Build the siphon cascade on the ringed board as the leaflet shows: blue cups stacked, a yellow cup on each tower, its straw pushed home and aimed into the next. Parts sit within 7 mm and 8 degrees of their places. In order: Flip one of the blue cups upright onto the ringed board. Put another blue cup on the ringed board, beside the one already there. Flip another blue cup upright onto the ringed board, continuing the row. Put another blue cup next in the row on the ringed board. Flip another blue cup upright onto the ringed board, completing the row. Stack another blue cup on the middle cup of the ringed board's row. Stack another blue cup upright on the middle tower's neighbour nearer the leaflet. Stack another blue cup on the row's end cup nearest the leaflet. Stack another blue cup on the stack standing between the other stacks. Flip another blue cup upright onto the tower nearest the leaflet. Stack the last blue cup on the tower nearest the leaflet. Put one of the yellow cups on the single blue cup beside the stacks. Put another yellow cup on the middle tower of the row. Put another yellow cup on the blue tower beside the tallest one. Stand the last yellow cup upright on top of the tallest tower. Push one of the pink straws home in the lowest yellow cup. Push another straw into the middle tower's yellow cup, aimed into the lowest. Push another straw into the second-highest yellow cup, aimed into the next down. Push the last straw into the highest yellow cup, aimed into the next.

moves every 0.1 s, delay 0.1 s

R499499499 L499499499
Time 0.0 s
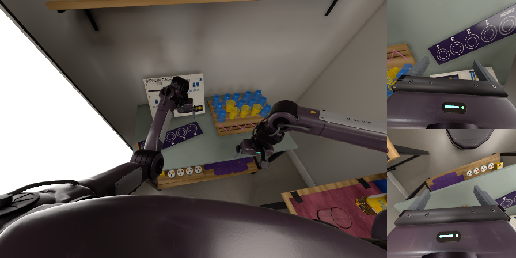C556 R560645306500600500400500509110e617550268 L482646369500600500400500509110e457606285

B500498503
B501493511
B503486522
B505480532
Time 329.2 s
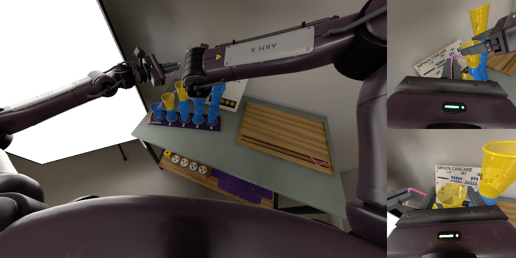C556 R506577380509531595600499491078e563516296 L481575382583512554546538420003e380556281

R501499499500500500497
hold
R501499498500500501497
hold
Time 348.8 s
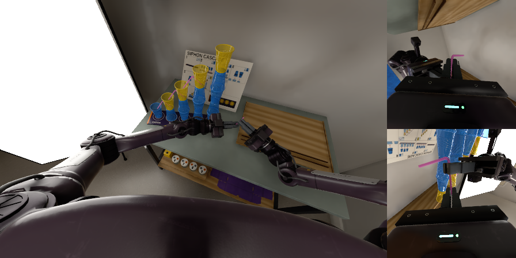C556 R548613338431476569427523436004e622570251 L551626342599506511492468594003e420596294

hold
R498499499500500500500
R499500497 L497497500503500501500
R501500496 L495494500508499502500
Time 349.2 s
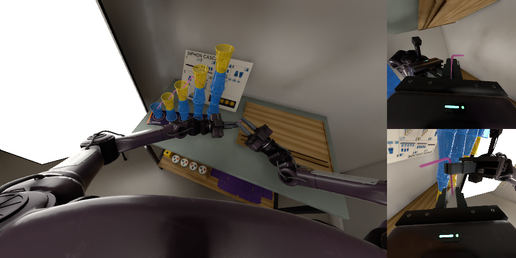C556 R548613338432476569427524436021e622570251 L551626342599506510492467594003e420596294

R506501492 L490489501515499503500
R512502487501500499500 L485483501524499506500
R514496492504503490500 L481477503531498508500
R512482505510507476500 L478472506535498509500
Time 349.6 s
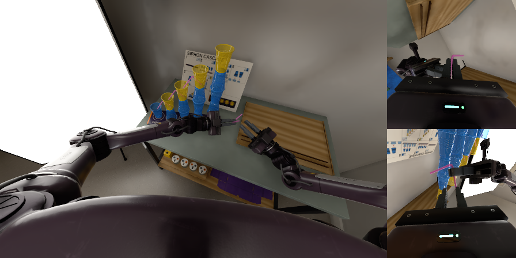C556 R552614334431478569427526437021e622569249 L546621343598510515494441581003e415592295

R507470516513508467540 L476470508537499510500
R500466519513508465540 L475468511537500511500
R494465519513506465540 L475468512536500512500
R491464518513504464540 L474467513535500513500
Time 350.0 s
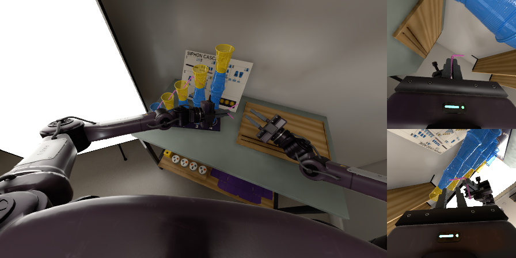C556 R555602342434496575444569454023e627557238 L536608347596515523505407537003e404581297

R489464518512502464540 L475468513535501514500e481466501
R486463517511500464533 L475467513535502515500
R485463517510498464500 L475467514534502515500
R484463516510496465500 L475467514533502515500
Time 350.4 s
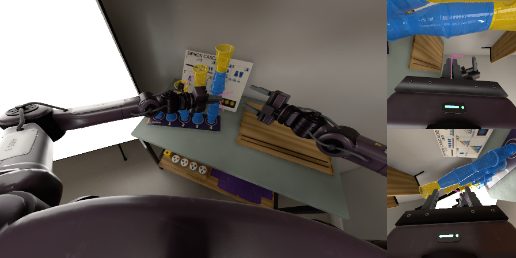C556 R550585350439517577489595470072e628551232 L525593353593521531527405484003e395566297

R483463516509495465500e496484528 L475467514533503516500
R483464516508494464500e494476536 L475467515533504517500
R483464515508491464500 L475467515532504518500
R483465514507489464500 L475467515531504519500
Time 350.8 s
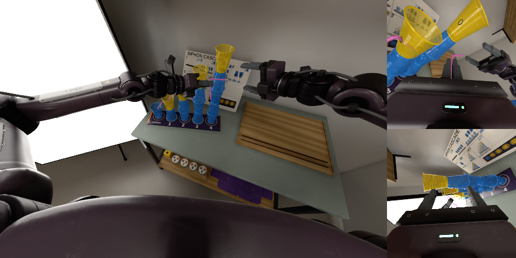C556 R543569358447538576543589486078e627544243 L514579360588526539546434440003e389554293

R483465513507487463500 L475466516531505519500
R483467511506485462500 L476467516531506520500
R483470509505483462500e467453536 L478466517531506521500e499476496
R484473507504482463500 L479466519530506521500e500475497
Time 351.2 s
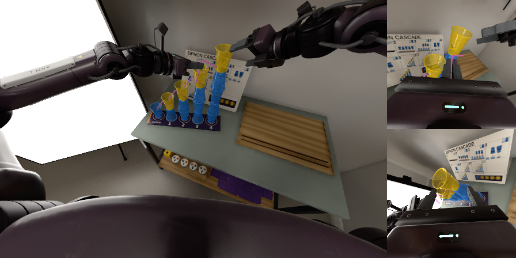C556 R536554364458557571585552508078e619529260 L504564368583532546552485416003e385545290

R485476506502481465500 L484469522527506520500
R486480505500481469500 L495476523522505518500
R490488506500485477500 L503487519515504512500
R494499507500492489500 L509500508507502505500
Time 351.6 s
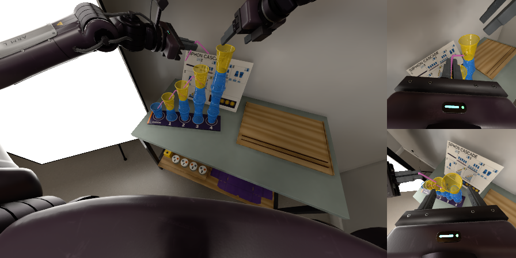C556 R530545367472573562593505536078e602510271 L499553378578536552543531415003e388535290

R497505505500497496500 L509505500
hold
L501499497
hold
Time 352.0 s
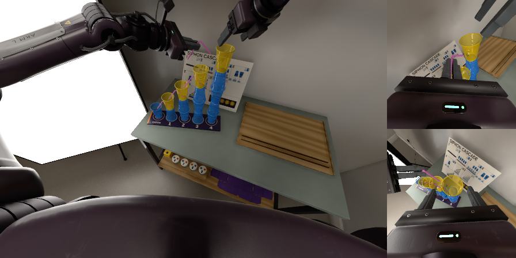C556 R528546369474575561592499540078e597507273 L501554379577536552541535416003e390534292

hold
hold
hold
R502500499 L502500499
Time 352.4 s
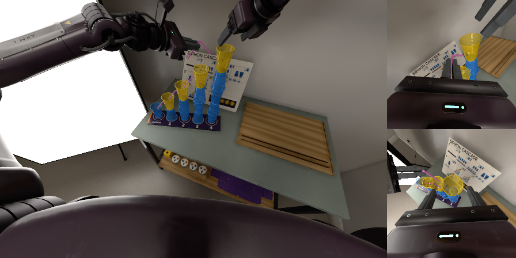C556 R528546369474575561592499540078e597507273 L501554379577536552541534416003e390534292

L502500499
R501500498
hold
hold
R499504503
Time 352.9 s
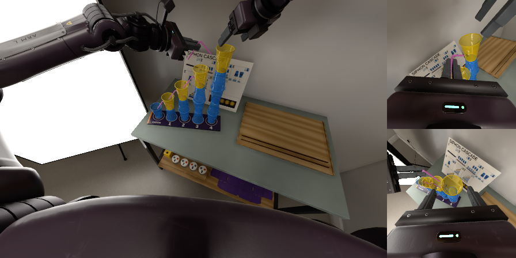C556 R528546369474575561592499540078e597507273 L502554379577536552541534416003e390534293

R497510508500500501500
R496516512
R495519514
R495517511
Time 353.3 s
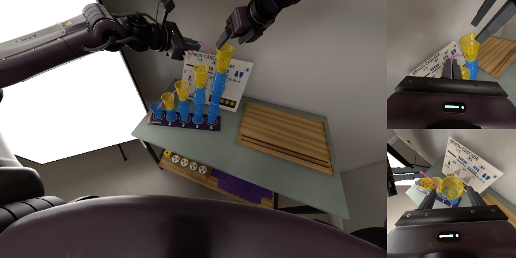C556 R527551372474575561592500540078e596509276 L502554379577536552541534416003e390534293

R496512507500500500500
R498506503 L500498498501500500500
R499503501
R500501500
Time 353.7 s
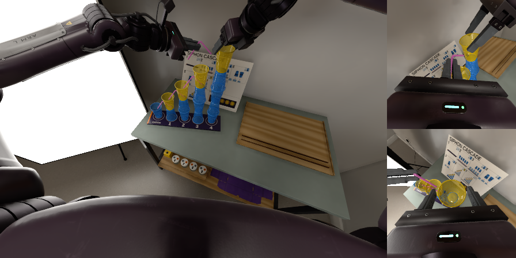C556 R525557376474575560592500540078e594511279 L502554379577536552541535416003e390534292

hold
hold
R501499498500500500497
hold
R500499498
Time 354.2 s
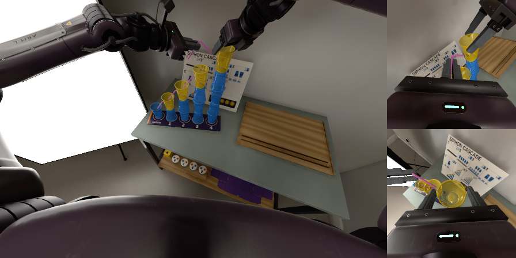C556 R526557377474575560592500540078e594511279 L502554379577535553541535416003e390534292

hold
R500499499500500500496
hold
R501500499500500500497
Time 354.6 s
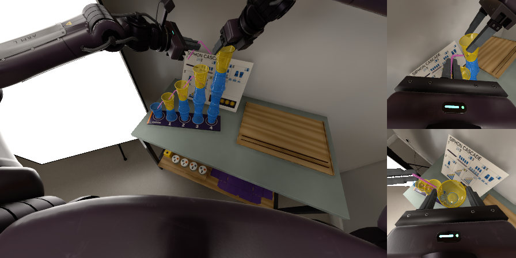C556 R525557377474575560592500540073e594511280 L502554379577535553541535416003e390534292

hold
R500499498500500500497
R500499498
hold
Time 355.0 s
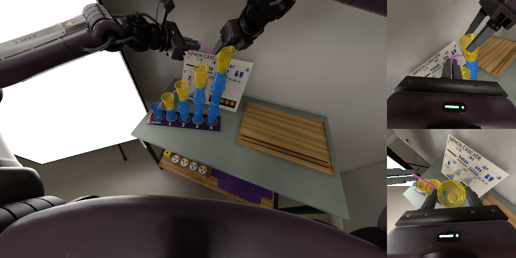C556 R525557377474575560592500540068e594511280 L502554379577535553541535416003e390534292

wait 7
R500498498
hold
hold
hold
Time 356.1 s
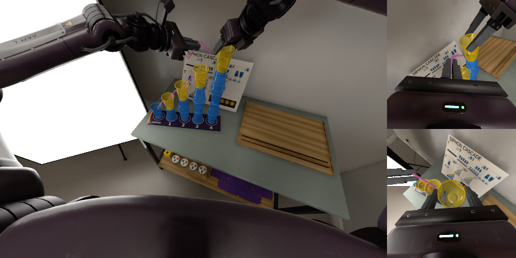C556 R525557377474575560592500540067e594511280 L502554379577535553541535416003e390534292

L502501498499499501500
L504502498
L507503498499499501500
L508504498499499501500
L507505498499499501500
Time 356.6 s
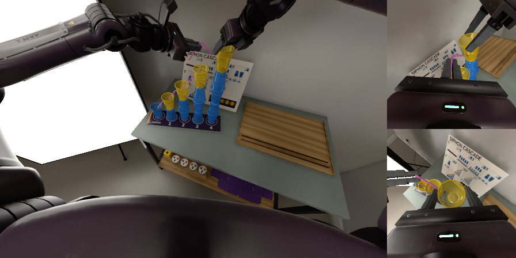C556 R525557377474575560592500540067e594511280 L503555379576537553542534416003e392534293

L506505498499499501500
L506504498
L505504498
L504503498
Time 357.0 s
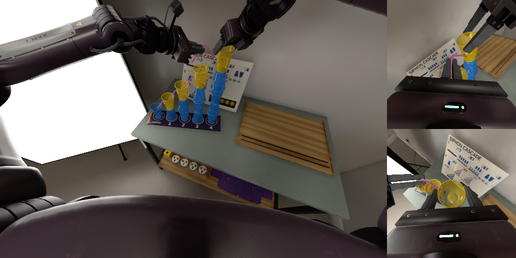C556 R525557377474575560592500540067e594511280 L506558378575539553542534416003e393534295

L503503498
L503503498
L503502498
L503502498
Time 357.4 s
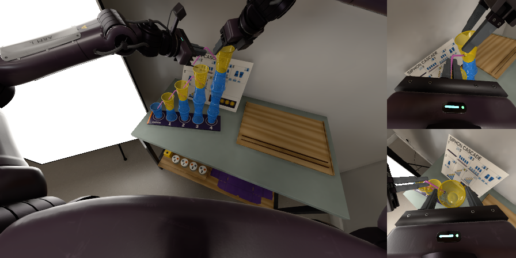C556 R525557377474575560592500540067e594511280 L508559378575539553542534416003e394535296

L503502498
hold
L501500499
L501500499
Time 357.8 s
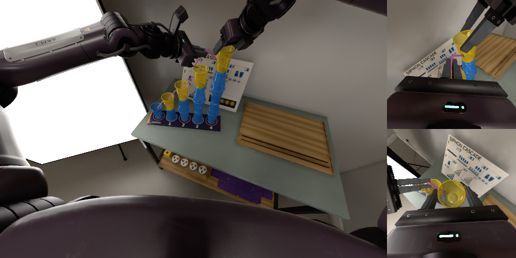C556 R525557377474575560592500540067e594511280 L509560378575539553542534416003e395535296

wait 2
L502501498
L503502498
L505504498
L507506498
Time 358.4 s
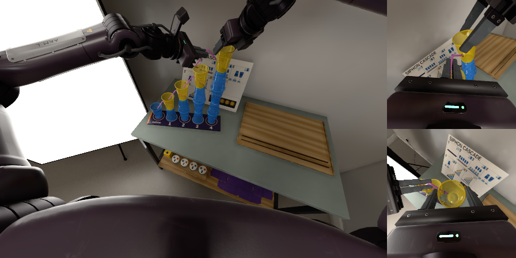C556 R525557377474575560592500540067e594511280 L509561378575539553542534416003e395535297

L508507498
L508507498500500499500
L507507498
L507506498
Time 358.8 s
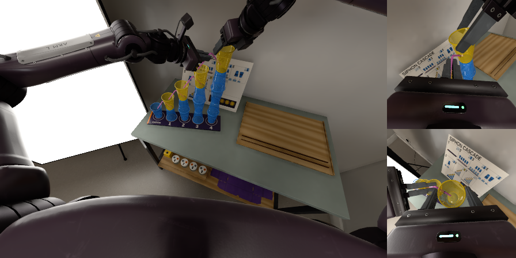C556 R525557377474575560592500540067e594511280 L513564378575538553542533416003e397536298

L506505498
L505504498
L504503499
L503502499
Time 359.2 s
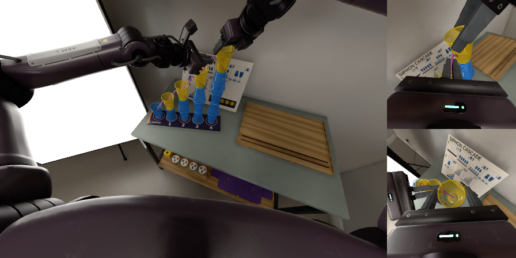C556 R525557377474575560592500540067e594511279 L515567377576538553543533416003e398537300

L502501498
L502501498
hold
hold
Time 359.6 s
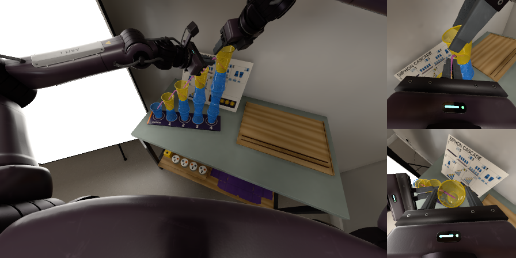C556 R525557377474575560592500540067e594511279 L516568377576538553543533416003e399538300

R500499498
hold
hold
L501500499500500501500
hold
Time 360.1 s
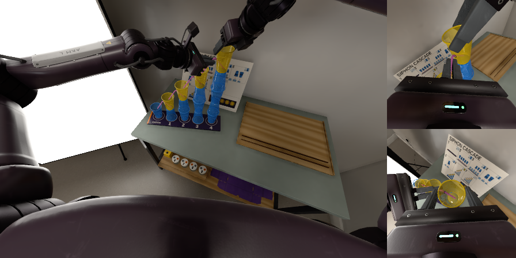C556 R525557377474575560592500540067e594511279 L516568377576538553543533416003e399538300

hold
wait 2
L501501499
hold
hold
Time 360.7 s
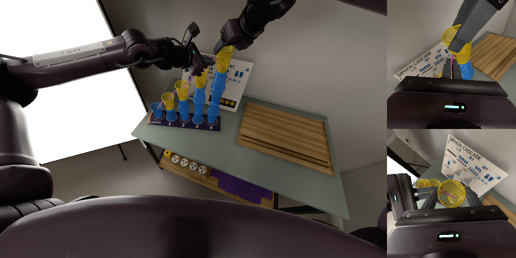C556 R525557377474575560592500540068e594511280 L517568377576538553542533416003e399538301

hold
hold
L500500499500500500513
hold
hold
